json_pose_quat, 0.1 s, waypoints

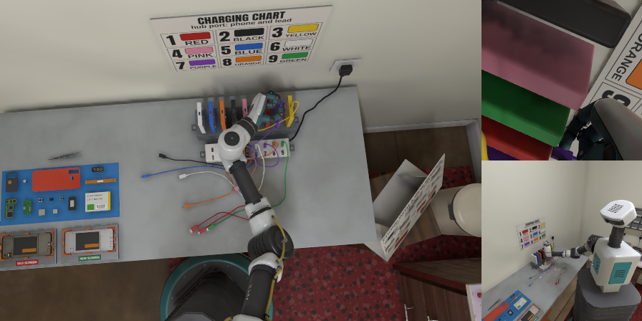R 368 -726 1002, -53 -79 -30, 83 -56 3, 0, tips 15 36 106, 19 57 107, 7 45 63, -10 43 56, -22 42 51. Base. Camera 197 -388 2091, 13 -11 -99, -70 -71 -1
{"arm": {"position": [0.368, -0.726, 1.002], "rotation": [0.287, 0.717, 0.371, -0.516], "gripper": 0.000, "thumb": [0.015, 0.036, 0.106], "index": [0.019, 0.057, 0.107], "middle": [0.007, 0.045, 0.063], "ring": [-0.010, 0.043, 0.056], "little": [-0.022, 0.042, 0.051]}, "base": [0.000, 0.000, 0.000]}

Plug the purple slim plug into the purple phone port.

{"arm": {"position": [0.366, -0.726, 0.996], "rotation": [0.285, 0.715, 0.374, -0.517], "thumb": [0.020, 0.056, 0.093], "index": [0.022, 0.038, 0.094], "middle": [0.007, 0.044, 0.064]}}
